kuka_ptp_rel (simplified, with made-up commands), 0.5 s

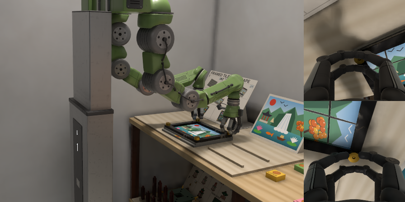R joints -7 7 39 59 132 132 121, 553 -139 45, 0 0 -100, 95 31 0, 19, tips 18 -18 131, 18 17 130, -18 5 130, -18 -5 129. L joints -8 3 44 59 131 133 -156, 540 136 48, 1 0 -100, -41 -91 0, 0, tips 19 4 129, 18 -6 129, -18 -4 129, -18 6 130. Torso joints 707. Base. Camera -560 -1414 581, 45 86 -22, 89 -46 3

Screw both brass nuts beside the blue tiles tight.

R: PTP_REL {A1 -0.11, A2 0.23, A3 -0.12, A4 -0.33, A5 -0.01, A6 0.14, A7 -0.14}
R: GRIP(3.9)
L: PTP_REL {A1 0.32, A2 1.89, A3 -0.53, A4 -1.01, A5 0.13, A6 -0.41, A7 0.65}
L: GRIP(0.1)
L: SET_thumb({thumb_x 0.1, thumb_y 2.1, thumb_z -0.4})
L: SET_index({index_x 0.0, index_y -2.7, index_z -0.5})
L: SET_middle({middle_x 0.0, middle_y -2.3, middle_z -0.5})
L: SET_ring({ring_x 0.0, ring_y 2.0, ring_z -0.4})
SET_base({forward -0.3, left 0.0, turn_left 0.05})
